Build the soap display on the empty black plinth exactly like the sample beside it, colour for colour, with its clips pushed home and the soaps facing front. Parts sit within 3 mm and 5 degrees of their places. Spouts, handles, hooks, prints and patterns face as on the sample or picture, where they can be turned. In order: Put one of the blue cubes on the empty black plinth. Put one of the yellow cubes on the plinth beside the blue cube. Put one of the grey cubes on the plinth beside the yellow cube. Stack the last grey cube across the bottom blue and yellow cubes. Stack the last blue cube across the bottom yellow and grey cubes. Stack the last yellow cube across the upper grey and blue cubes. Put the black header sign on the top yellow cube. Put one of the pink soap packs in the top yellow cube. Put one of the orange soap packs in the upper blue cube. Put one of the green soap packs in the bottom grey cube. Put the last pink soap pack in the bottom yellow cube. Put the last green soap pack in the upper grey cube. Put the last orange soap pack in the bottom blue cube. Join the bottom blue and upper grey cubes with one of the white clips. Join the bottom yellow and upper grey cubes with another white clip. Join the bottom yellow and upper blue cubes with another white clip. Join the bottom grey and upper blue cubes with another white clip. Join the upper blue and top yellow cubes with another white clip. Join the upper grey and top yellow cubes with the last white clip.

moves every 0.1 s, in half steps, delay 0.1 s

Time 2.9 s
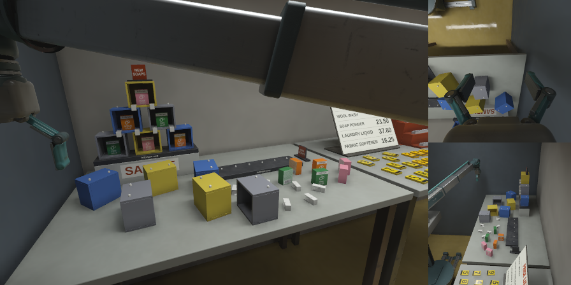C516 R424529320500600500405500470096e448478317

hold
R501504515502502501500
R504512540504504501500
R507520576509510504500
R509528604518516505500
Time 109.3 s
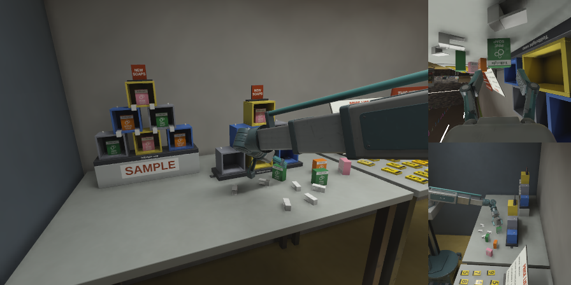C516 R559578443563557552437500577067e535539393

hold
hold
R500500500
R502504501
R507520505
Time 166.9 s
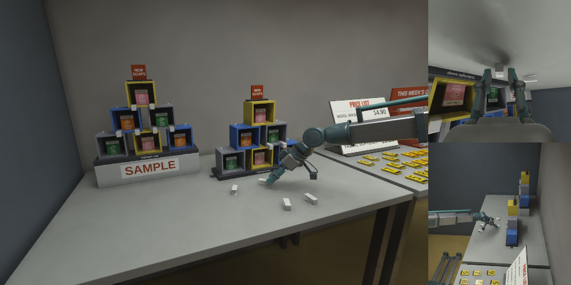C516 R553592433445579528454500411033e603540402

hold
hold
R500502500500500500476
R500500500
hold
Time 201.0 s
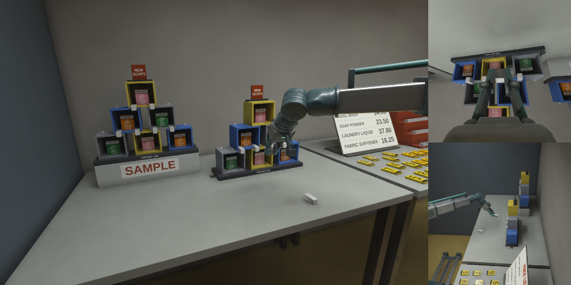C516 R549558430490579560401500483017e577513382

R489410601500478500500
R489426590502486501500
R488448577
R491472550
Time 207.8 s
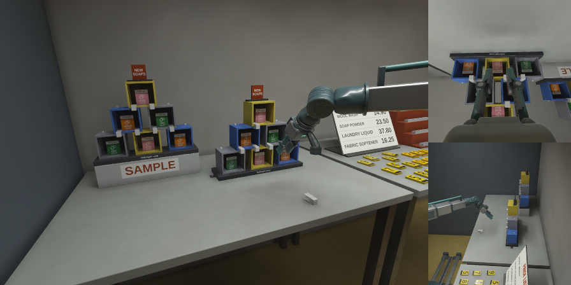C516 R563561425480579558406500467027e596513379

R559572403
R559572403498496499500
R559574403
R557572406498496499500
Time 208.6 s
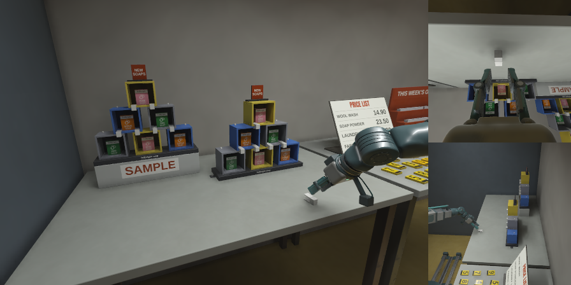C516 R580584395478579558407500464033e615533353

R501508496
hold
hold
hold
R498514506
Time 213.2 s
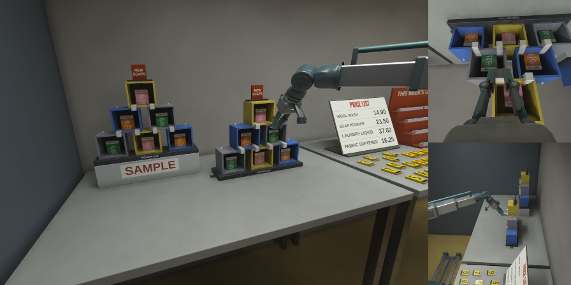C516 R563542458482579558404500471017e593497408

R494500521
hold
hold
hold
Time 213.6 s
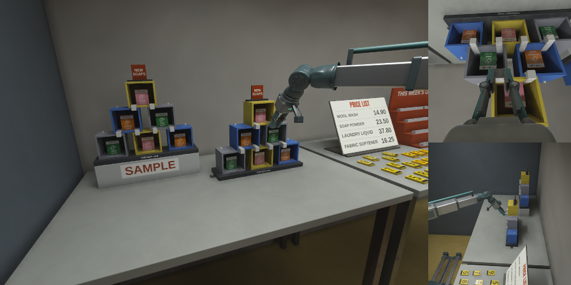C516 R562542461482579558404499470017e592497412

hold
R495502513
R493502525
R490502531
R493502525
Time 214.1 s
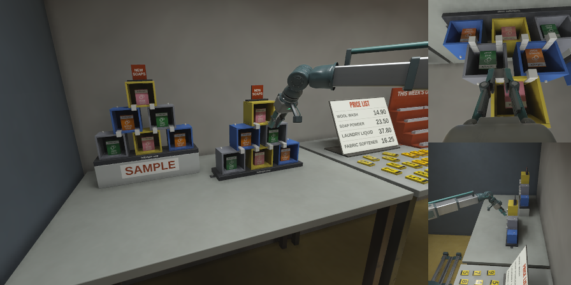C516 R562542463482579558404499471017e591497413

R496500511
R500500500
hold
hold
hold
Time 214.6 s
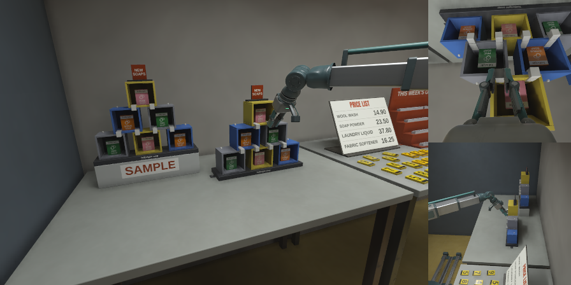C516 R561542465482579559404499471017e591497415

hold
R501500498500500500510
hold
hold
hold
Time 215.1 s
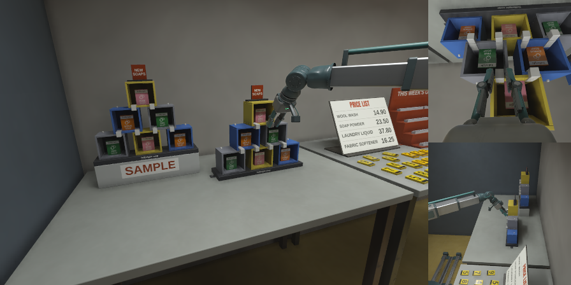C516 R561542465482579559404499471027e591497415

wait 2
R507490475
R516478446500500500540
R527460412500500500540
R534448395500500500540
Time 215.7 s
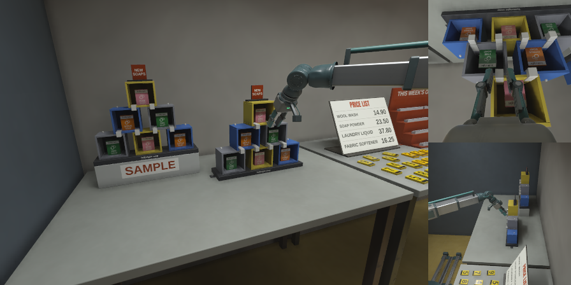C516 R562540461481579558404499471027e592496412

R533448397500500500540
R529456415500500500540
R517472444500500500540
hold
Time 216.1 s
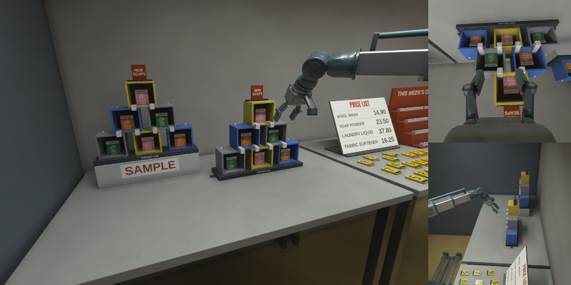C516 R567532445481579559404499470069e598489397

hold
R500500500
hold
hold
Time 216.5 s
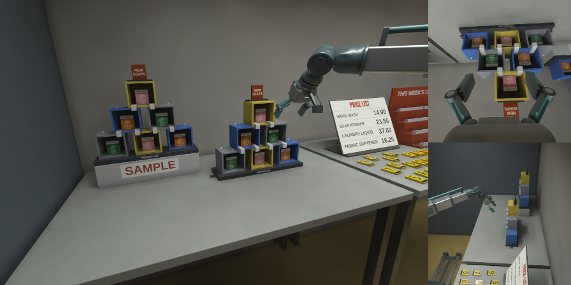C516 R568530442481579559404499471095e599488394

hold
hold
hold
hold
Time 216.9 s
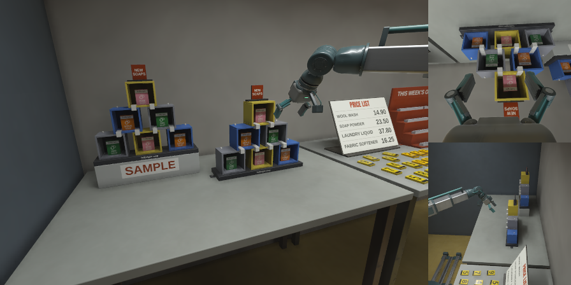C516 R568530442481579559404499471095e599488394

hold
hold
hold
hold
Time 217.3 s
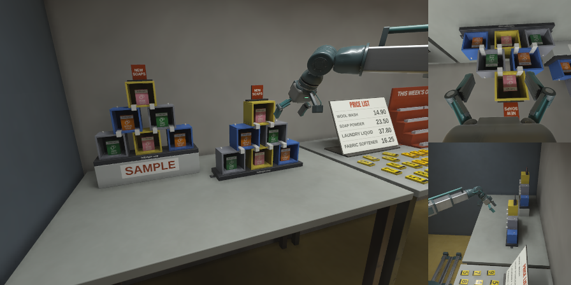C516 R568530442481579559404499471095e599488394

done
